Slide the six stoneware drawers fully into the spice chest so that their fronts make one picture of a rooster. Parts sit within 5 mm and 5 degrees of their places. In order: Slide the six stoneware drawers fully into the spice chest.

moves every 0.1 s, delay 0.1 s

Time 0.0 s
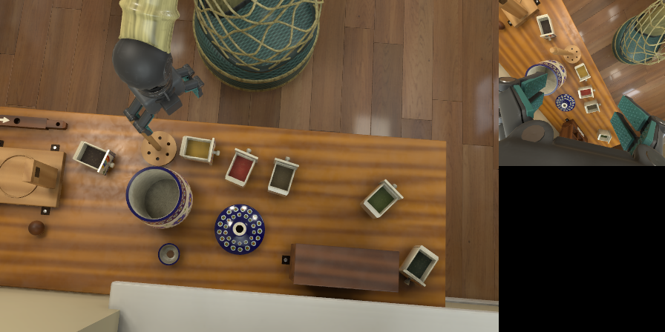C581 R458722318500600500577500563112e486603418

hold
B502500496
B507500487
R500500500 B515500474
B522499461
R499501499 B528499449
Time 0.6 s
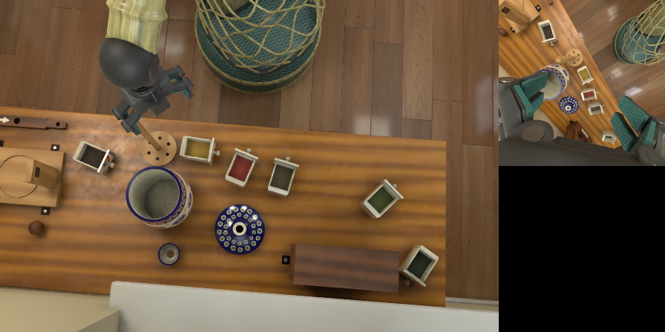C581 R451722318500600500581500559112e485603416

B533498441
B537498433
B539497429
R500500500 B541497427
B541497428
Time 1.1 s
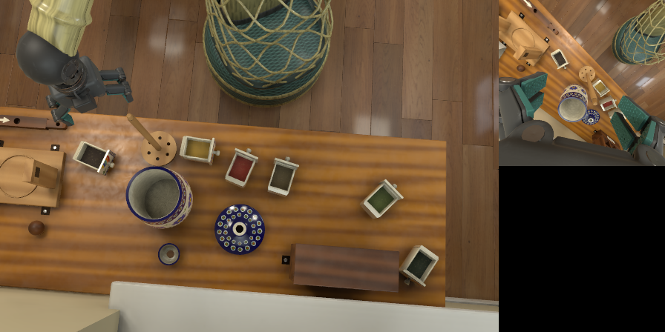C581 R419722320500600500593500537112e476603408

B539497431
B537498435
B533498443
B527498452
R501499501 B521499464
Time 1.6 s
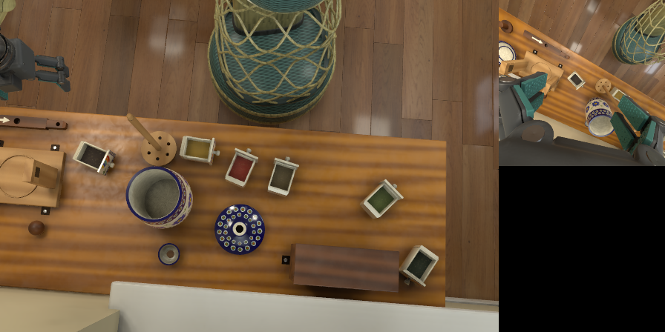C581 R389722330500600500599500513112e466603401

B514499477
R502499499 B506499488
R502499499
hold
hold
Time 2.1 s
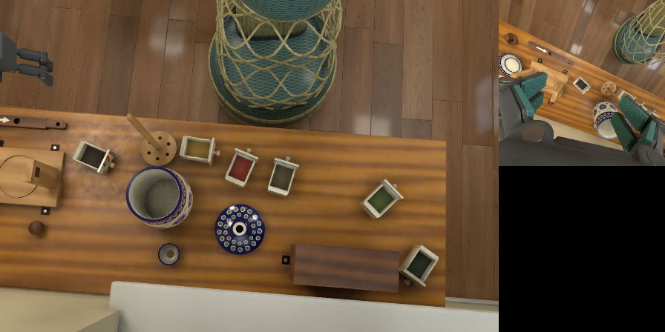C581 R383722333500600500600500507112e463603399

R501500500
hold
hold
hold
hold
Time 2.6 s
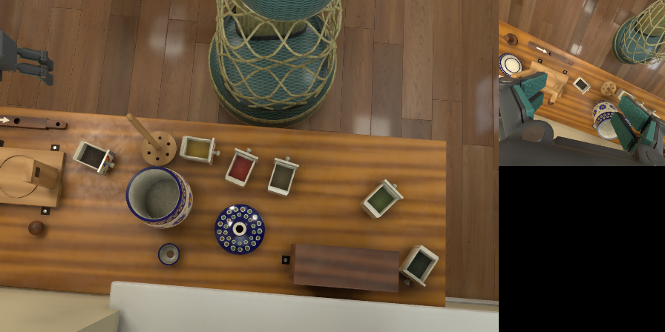C581 R383722333500600500600500507112e463603399

R510500498500500500476e515501493 B500500500
R522500496e532503485
R537499492e552507477
R548499489499500500500e565511475
R554499485e561511486
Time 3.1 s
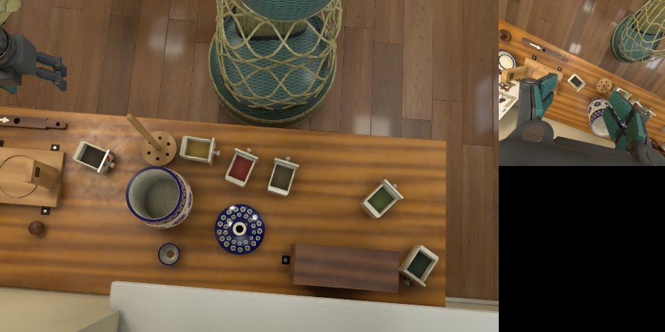C581 R394722331500600500600500507088e476604393

R557499482499500500500e551508499
R557498478499499499500e537504509
R556497473499498499500e519499518
R555497469e506496522
R554496469498498499500e499494521
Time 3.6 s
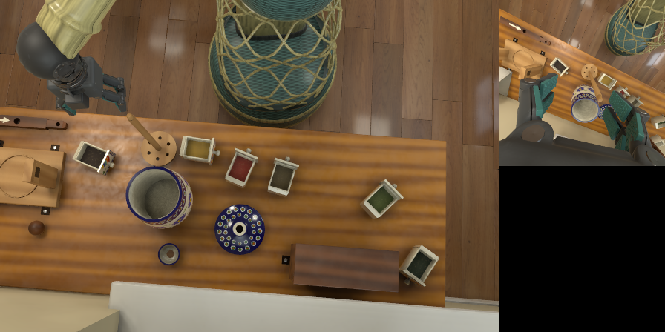C581 R425721319499600499600501509088e502608394

R554495469e501496515
R555496469498498499500e501498510
R557498469e500499507
R556501472498500498500e500499503
R557505474498502498500e497498501
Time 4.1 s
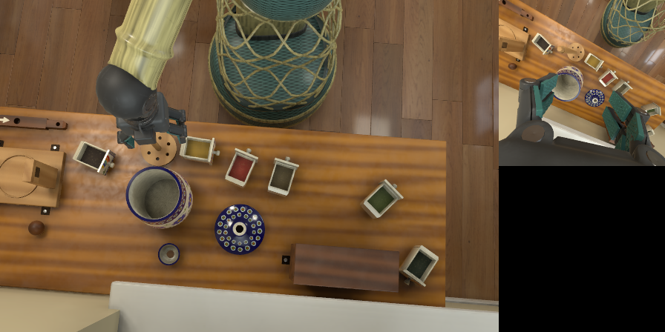C581 R456720302499600497599501511088e505607400

R557509476498503499500e488497499
R558513479498505499500e481496497
R558516482498506499500e484498493
R557521486498508499500e486499489
R557524488497509499500e484500485
